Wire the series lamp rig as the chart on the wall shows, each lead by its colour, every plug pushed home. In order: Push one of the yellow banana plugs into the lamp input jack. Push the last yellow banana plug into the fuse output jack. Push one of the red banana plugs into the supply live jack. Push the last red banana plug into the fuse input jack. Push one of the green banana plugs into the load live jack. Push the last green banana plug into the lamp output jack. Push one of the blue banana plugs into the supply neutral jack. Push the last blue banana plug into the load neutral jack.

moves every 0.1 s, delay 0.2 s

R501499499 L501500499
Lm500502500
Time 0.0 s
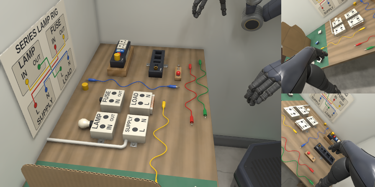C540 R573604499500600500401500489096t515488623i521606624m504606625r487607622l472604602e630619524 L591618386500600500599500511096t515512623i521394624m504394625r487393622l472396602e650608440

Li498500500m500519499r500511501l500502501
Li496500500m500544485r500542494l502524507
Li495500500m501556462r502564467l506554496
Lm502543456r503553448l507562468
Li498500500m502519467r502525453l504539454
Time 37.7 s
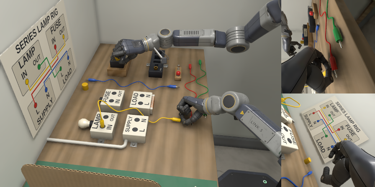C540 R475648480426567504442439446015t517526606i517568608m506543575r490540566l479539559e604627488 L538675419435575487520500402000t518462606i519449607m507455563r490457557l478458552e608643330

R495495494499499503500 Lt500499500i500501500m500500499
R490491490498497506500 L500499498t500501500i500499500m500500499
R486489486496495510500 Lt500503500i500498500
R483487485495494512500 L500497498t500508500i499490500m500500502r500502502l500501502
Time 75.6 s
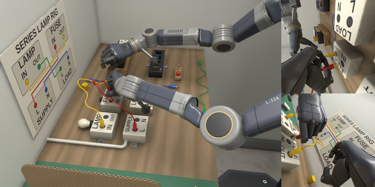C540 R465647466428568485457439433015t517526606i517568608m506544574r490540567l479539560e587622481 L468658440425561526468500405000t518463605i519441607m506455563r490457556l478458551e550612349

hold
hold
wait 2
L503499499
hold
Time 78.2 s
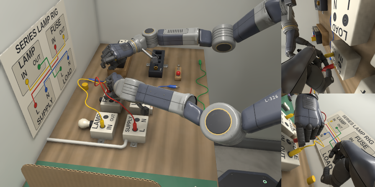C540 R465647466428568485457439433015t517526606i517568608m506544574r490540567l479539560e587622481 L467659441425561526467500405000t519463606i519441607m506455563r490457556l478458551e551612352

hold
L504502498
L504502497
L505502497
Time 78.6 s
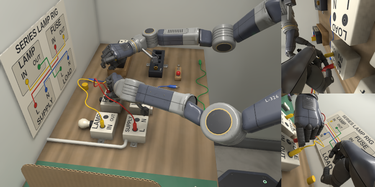C540 R465647466428568485457439433015t517526606i517568608m506544574r490540567l479539560e587622481 L467659441425561526467500405000t519463605i519441607m506455563r490457556l478458551e551612352

L506502496
L507502496
L505502497
hold
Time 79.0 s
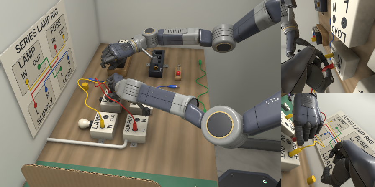C540 R465647466428568485457439433015t517526606i517568608m506544574r490540567l479539560e587622481 L469659440425561526467500405000t519463605i519441607m506455563r490457556l478458551e551613350

L502502498
hold
hold
L502499499
L501496501
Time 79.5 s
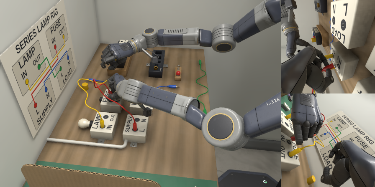C540 R465647466428568485457439433015t517526606i517568608m506544574r490540567l479539560e587622481 L470660440425561526467500405000t519463605i519441607m506455563r490457556l478458551e551613349

L501494501
L500494500
L495496499
L492498500
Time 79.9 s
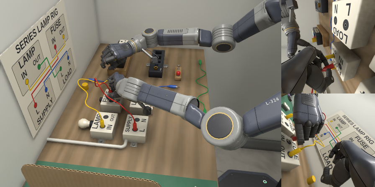C540 R465647466428568485457439433015t517526606i517568608m506544574r490540567l479539560e587622481 L469658440425562526467500405000t519463605i519441607m506455563r490457556l478458551e551613349

L495499500
hold
hold
hold
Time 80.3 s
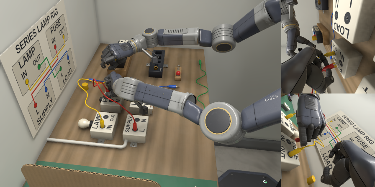C540 R465647466428568485457439433015t517526606i517568608m506544574r490540567l479539560e587622481 L467658441425561526467500405000t519463605i519441607m506455563r490457556l478458551e550611352

L501499498
L501499499
L502499500
L502499501
L502498500
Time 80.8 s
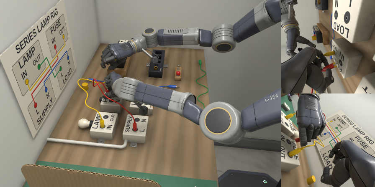C540 R465647466428568485457439433015t517526606i517568608m506544574r490540567l479539560e587622481 L467658441425561526467500405000t519463605i519441607m506455563r490457556l478458551e550611352

L502496499
L501497498
L501500498t502479486i504520486
L501501498
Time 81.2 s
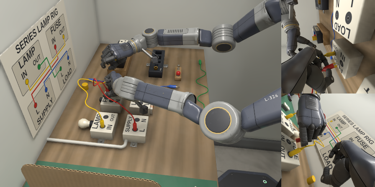C540 R465647466428568485457439433015t517526606i517568608m506544574r490540567l479539560e587622481 L467658441425561526467500405000t519463605i519441607m506455563r490457556l478458551e550611352

L502502498
L502502499
L502502499
L502501499
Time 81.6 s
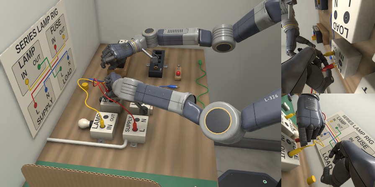C540 R465647466428568485457439433015t517526606i517568608m506544574r490540567l479539560e587622481 L467659441425561526467500405000t519463605i518441607m506455563r490457556l478458551e550611352

L502501499
L503501498
hold
L504500498e499499497
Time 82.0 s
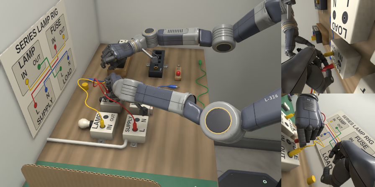C540 R465647466428568485457439433015t517526606i517568608m506544574r490540567l479539560e587622481 L467659441425561526467500405000t518463605i518441607m506455563r490457556l478458551e551612353

L505500497e499500496
L505500497e500501496
L505500497e501502496
L506500497e501502497
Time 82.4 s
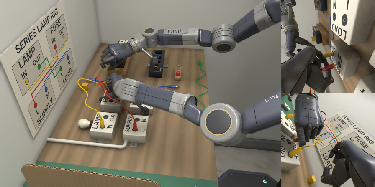C540 R465647466428568485457439433015t517526606i517568608m506544574r490540567l479539560e587622481 L468659440425561526467500405000t518463605i518441607m506455563r490457556l478458551e551612351

L506501497e501502497
hold
hold
hold
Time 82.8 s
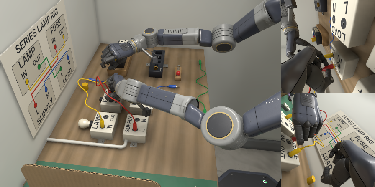C540 R465647466428568485457439433015t517526606i517568608m506544574r490540567l479539560e587622481 L469659440425561526467500405000t518463605i518441607m506455563r490457556l478458551e551613349

L502498500
L502495501
L501493500
L500494499
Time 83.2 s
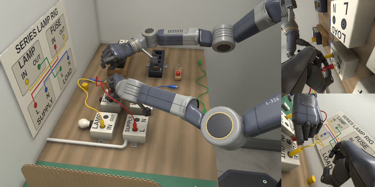C540 R465647466428568485457439433015t517526606i517568608m506544574r490540567l479539560e587622481 L469659440425562526467500405000t518463605i518441607m506455563r490457556l478458551e551613349

L500497499
L500500499
L499500498
L499500498
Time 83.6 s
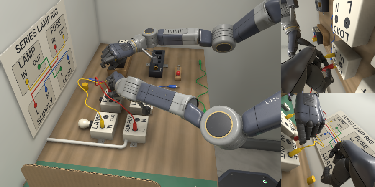C540 R465647466428568485457439433015t517526606i517568608m506544574r490540567l479539560e587622481 L469658440425561526467500405000t518463605i518441607m506455563r490457556l478458551e550612349

L500500498
L501501499
L501501499
L501501499
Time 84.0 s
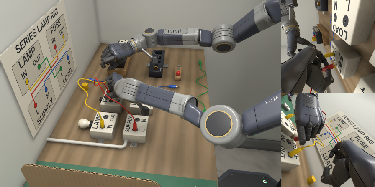C540 R465647466428568485457439433015t517526606i517568608m506544574r490540567l479539560e587622481 L468659440425561526467500405000t518463605i518441607m506455563r490457556l478458551e550612350

L502502499
L502502499
L503501498
L504501498
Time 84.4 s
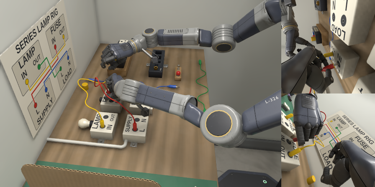C540 R465647466428568485457439433015t517526606i517568608m506544574r490540567l479539560e587622481 L468660440425561526467500405000t518463605i518441607m506455563r490457556l478458551e551612350

L505500498
L505501497
L506501497
L507502497
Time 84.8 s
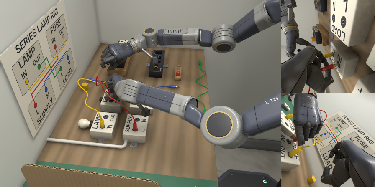C540 R465647466428568485457439433015t517526606i517568608m506544574r490540567l479539560e587622481 L468659440425561526467500405000t517463605i518441607m506455563r490457556l478458551e551613350

L506502497
L505502497500501500500
hold
L503502498t504478485i505522486
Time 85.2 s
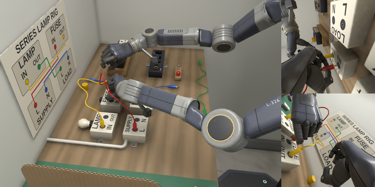C540 R465647466428568485457439433015t517526606i517568608m506544574r490540567l479539560e587622481 L469659439425561526467500405000t517463606i518440607m506455563r490457556l478458551e551613348

hold
hold
hold
hold
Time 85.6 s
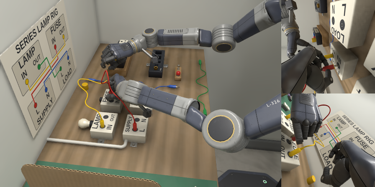C540 R465647466428568485457439433015t517526606i517568608m506544574r490540567l479539560e587622481 L470659439425560527467500406000t517463606i518440608m506455563r490457556l478458551e551614348

hold
L502498499
L501494500
L501493501
L501493500
L501497500
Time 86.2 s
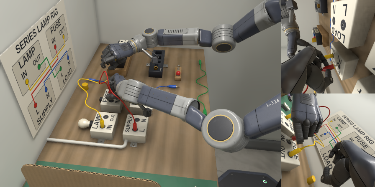C540 R465647466428568485457439433015t517526606i517568608m506544574r490540567l479539560e587622481 L470659440425561526467500406000t517463606i518441608m506455563r490457556l478458551e551613348

L499500500
L499500501
L500499501
L500500500
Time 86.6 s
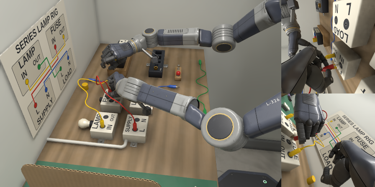C540 R465647466428568485457439433015t517526606i517568608m506544574r490540567l479539560e587622481 L469658440425561526467500406000t517463606i518441608m506455563r490457556l478458551e551613349

L501501499
L502501499
L502502499
L501502499
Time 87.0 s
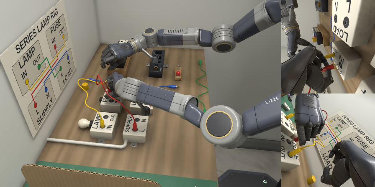C540 R465647466428568485457439433015t517526606i517568608m506544574r490540567l479539560e587622481 L469658441425561526467500406000t517463606i518441608m506455563r490457556l478458551e551612350

L501502498
L502501498
L503501498
L503502497
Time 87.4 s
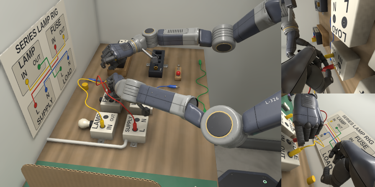C540 R465647466428568485457439433015t517526606i517568608m506544574r490540567l479539560e587622481 L469659441425561527467500406000t517463606i518441608m506455563r490457556l478458551e551613350

hold
hold
L502499499500500500500t503479486i504520487
L501496500500500501500t502483490i503517490
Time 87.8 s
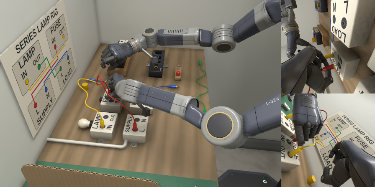C540 R465647466428568485457439433015t517526606i517568608m506544574r490540567l479539560e587622481 L469659440425561527467500406000t517463606i518441608m506455563r490457556l478458551e551613350

L501494499501500503500t502487493i503513493
L501494498502500504500t501490495i501510495
L501497497502500505500t502492495i499508496
L501498497502500505500t502493496i496506497
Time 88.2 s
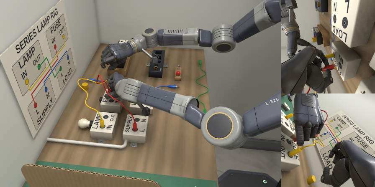C540 R465647466428568485457439433015t517526606i517568608m506544574r490540567l479539560e587622481 L469658441424559527467500406000t516463607i523442608m506455563r490457556l478458551e552614349

Li499505497
Lt501494497i500505498
Li501504498
hold
